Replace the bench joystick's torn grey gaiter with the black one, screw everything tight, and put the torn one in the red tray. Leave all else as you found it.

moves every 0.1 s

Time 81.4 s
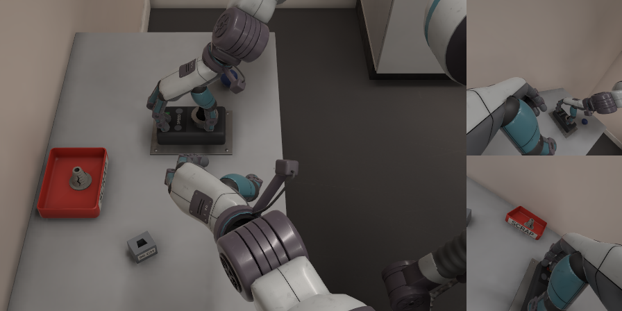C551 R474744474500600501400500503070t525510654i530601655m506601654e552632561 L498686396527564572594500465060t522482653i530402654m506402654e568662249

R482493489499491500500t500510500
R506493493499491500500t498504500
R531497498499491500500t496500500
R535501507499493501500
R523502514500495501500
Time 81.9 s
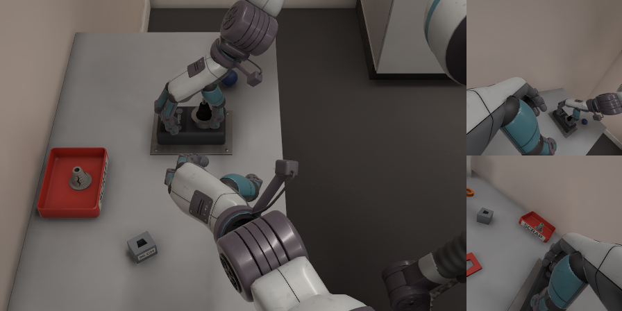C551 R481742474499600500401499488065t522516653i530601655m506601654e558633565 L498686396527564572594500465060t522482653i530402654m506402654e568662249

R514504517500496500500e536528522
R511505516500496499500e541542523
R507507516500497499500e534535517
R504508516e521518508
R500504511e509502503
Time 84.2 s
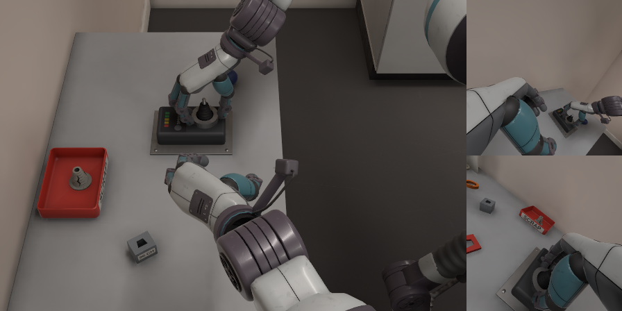C551 R485745483500600500401500486049t522521653i530591654m506590654e576650574 L498686396527564572594500465060t522482653i530402654m506402654e568662249

R500499501500513500500e488494496
R501499502501517500500e476473490
R501499501501522500500e464459483
R501500500500525500500e459461478
R500499500500530500500
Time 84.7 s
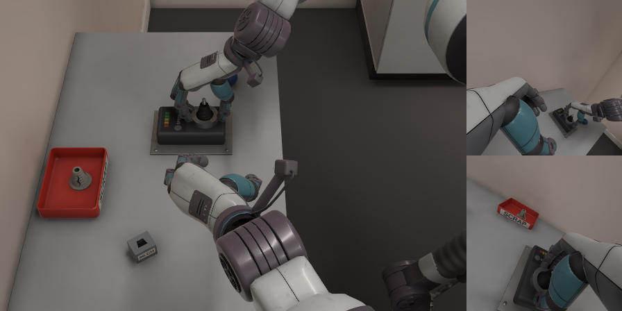C551 R485745482500600499402500518049t519521653i531591654m506591654e563639568 L497686396527564572594500465060t522482653i530402654m506402654e568662249

R501499501501535499500t507533492
R501499500501537499500
R501499500501537499500
R502499500501526499500t510533492
R501500500500493500500
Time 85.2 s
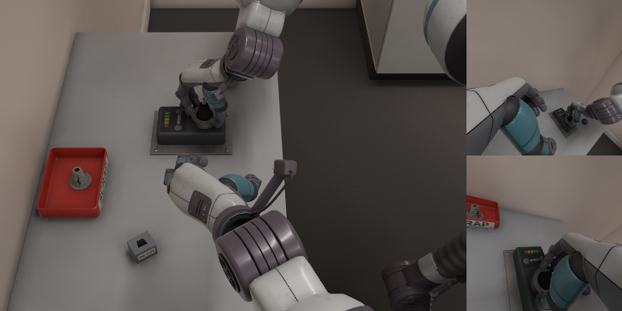C551 R484745482499600499427500569048t515522653i532590654m506592654e541629554 L497686395527564572594500465060t522482653i530402654m506402654e568662249

Rt514532493m500485496
R502499502
R500500500500500500500
hold
Rt505524496i499484497m500492498
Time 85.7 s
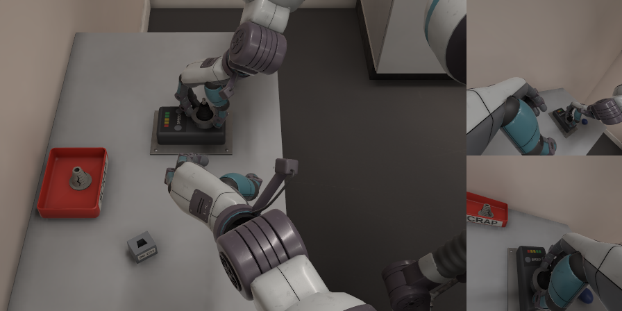C551 R485745482499600499418500558048t521522653i531591654m505590654e547631558 L497686396527564572594500465060t522482653i530402654m506402654e568662249

R501498499t502507499i500495499m500497499
R501498499501501500500t501500500i500501500m501500500
R501497498t501499500m501500500
R501495498501500499500t501499500i499500500m501500500
R500492498t501499500i500500499m500500499
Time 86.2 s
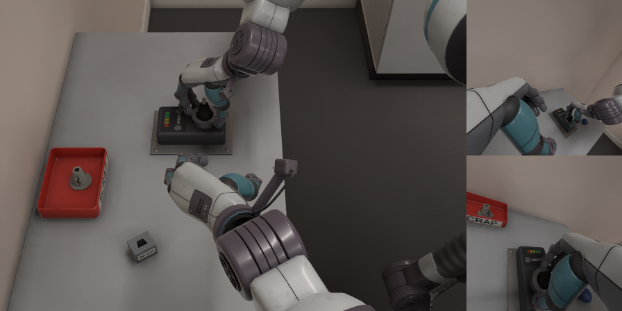C551 R485744482500600500419500558053t522520653i531594655m506593655e546630557 L497686396527564572594500465060t522482653i530402654m506402654e568662249

R501488499t500496500i500502500m500502499
R501481500500498500500t500494500i500507500m500507499
R500474500500495500500i499508501m500509500
R500466502500492500500e531503518
R501464505500491500500t500499500i499502500e538510523
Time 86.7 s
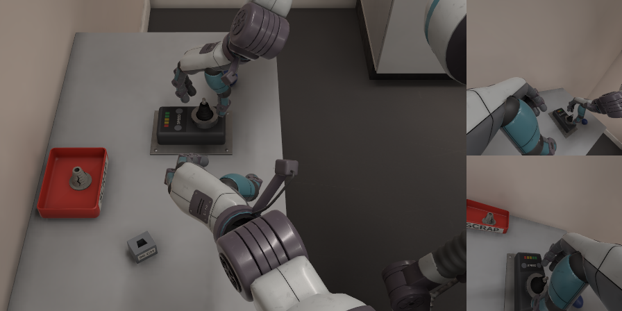C551 R485733482500600500415500553066t522515653i530601655m506601654e554628561 L497686396527564572594500465060t522482653i530402654m506402654e568662249

R503476509500493500500e535517522
R503490512500496500500e528523518
R503498512500497500500
R502498512500497500500
R503499512500497500500
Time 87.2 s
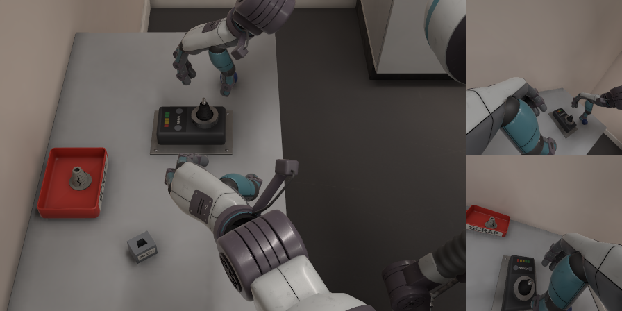C551 R487726488500600500411500545067t521514653i530601655m506602654e570641571 L497686396527564572594500465060t522482653i530402654m506402654e568662249

R503498512500496500500
R504498512500496500500
R504500513500496500500e533585505
R505503515500497500500e532575499
R506503518501497500500e531554497
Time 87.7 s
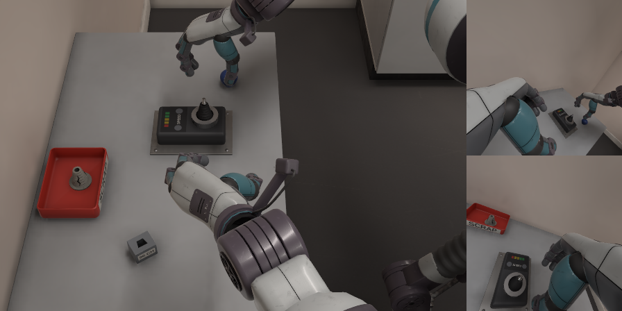C551 R488725494500600499408500539067t521514653i530601655m506602654e587678575 L498686396527564572594500465060t522482653i530402654m506402654e568662249

R507502518501497500500
R507502518501497500500
R509504525501495500500
R512507536501492500500
R514513542500491500500
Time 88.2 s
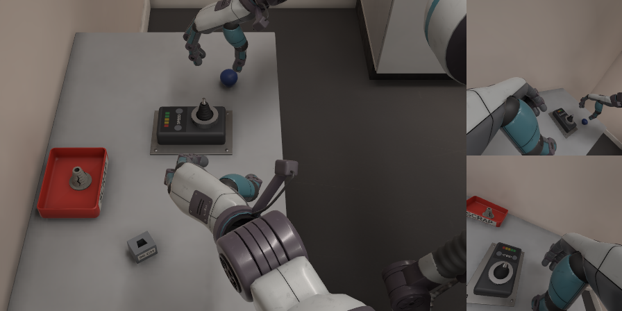C551 R493727505500600500405500532067t522514653i530601655m506602654e606700571 L497686396527564572594500465060t522482653i530402654m506402654e568662249

R514518542500490500500e556529486
R511522533500490500500e546517489
R507525522501491500500
R503524511501493501500
R501520504500496501500
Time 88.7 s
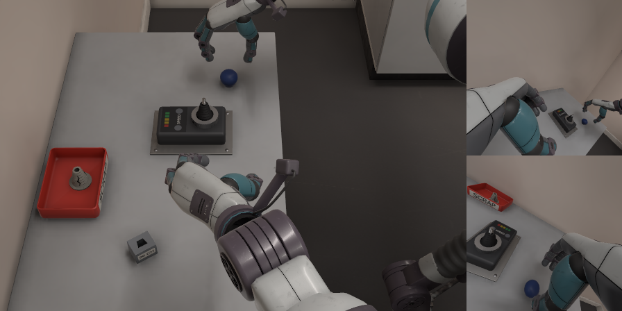C551 R498738522500600500401500513067t522514653i530601655m506602654e627710565 L498686396527564572594500465060t522482653i530402654m506402654e568662249

R501513501500498500500
hold
R500501500
hold
hold
R500508498t500504500i500497500m500497500
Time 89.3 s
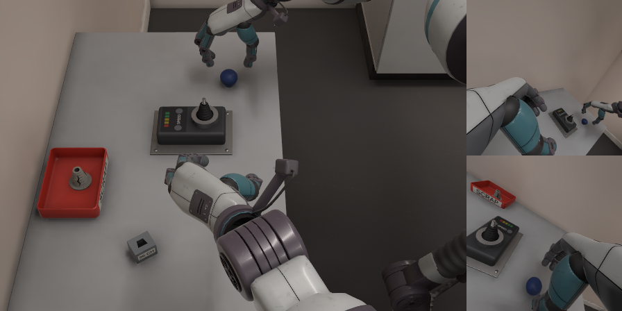C551 R498742522500600500401500512067t522514653i530601655m506602654e629711564 L498686396527564572594500465060t522482653i530402654m506402654e568662249

R500516497t500506500i500495500m500495500
R501523498i500495500
R501524499t500504500i500495500m500495500
R501521499t500504500i500496500m500496500
R500515500m500499500
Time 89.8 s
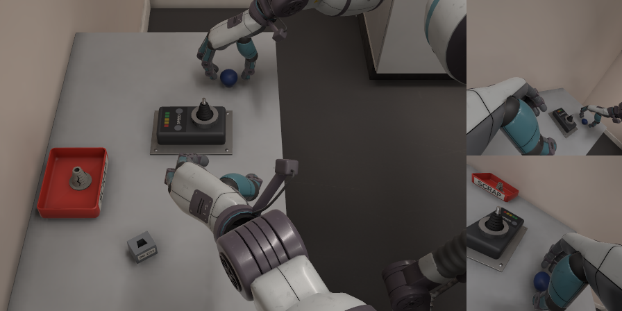C551 R499752521500600500401500512054t522521653i530594655m506595654e630713563 L498686396527564572594500465060t522482653i530402654m506402654e568662249

R500508500t500513498i500491498m500496499
Rt500501500i500499500m500499500
R500500500i500502500
hold
Rt499500500i500499500m500499500
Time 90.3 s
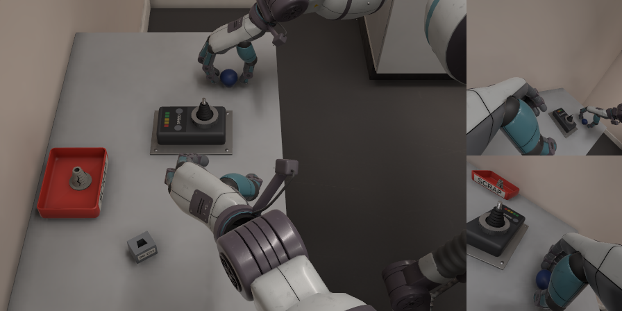C551 R499754521500600500401500512049t522524653i530593654m506593654e631713563 L498686396527564572594500465060t522482653i530402654m506402654e568662249

Rt500505500i500496500m500496500
Rt500505500
Rt500504500i500496500m500496500
Rt500504500i500496500m500496500
Ri500496500m500496500
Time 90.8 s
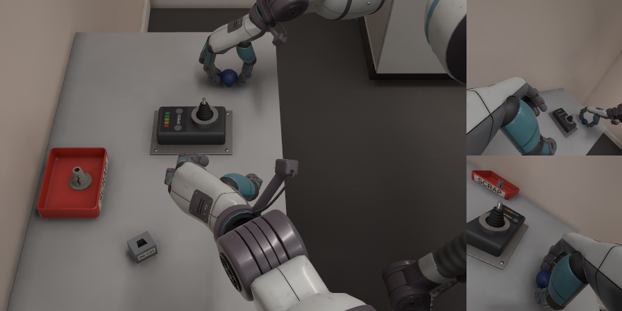C551 R499754521500600500401500512039t521529653i530588654m506588654e631713563 L498686396527564572594500465060t522482653i530402654m506402654e568662249

Rt500499500i500501500m500496500
Rt500501500i500499500m500501500
Rt500507499i500496499m500499500
Rt501514497i500491498m500498499
R500499500m500496499
